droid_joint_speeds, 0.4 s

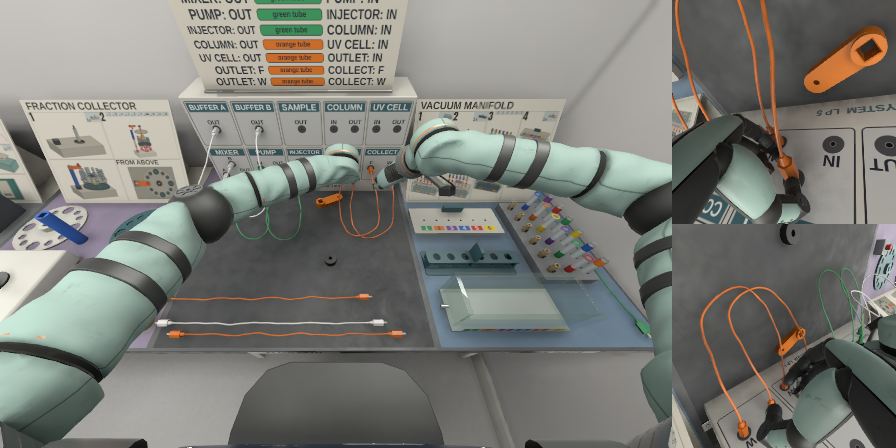R joints 80 58 -70 107 79 -69 -23, 568 -145 1015, 71 -33 -62, -1 88 -47, 14, tips 14 21 91, 14 58 92, 6 37 62. L joints 80 16 -70 59 50 -60 -51, 690 -24 964, 94 25 -24, 2 66 75, 10, tips 15 -23 90, 15 -55 92, 5 -37 62. Torso joints 271. Base. Head 0 46. Camera 124 -1 1392, 62 0 -78, 0 -100 0

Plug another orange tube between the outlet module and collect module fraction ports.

[0.00, 0.00, 0.00, 0.00, 0.00, 0.00, 0.00, 0.83, 0.000, 0.000, 0.000, 0.000, 0.000, 0.000, 0.000, 0.000, 0.000, -0.09, 0.10, 0.07, 0.15, -0.09, 0.15, 0.11, 0.88, 0.000, 0.000, 0.000, 0.000, 0.000, 0.000, 0.000, 0.000, 0.003, 0.000, 0.000, 0.000, 0.000, 0.00, 0.00]
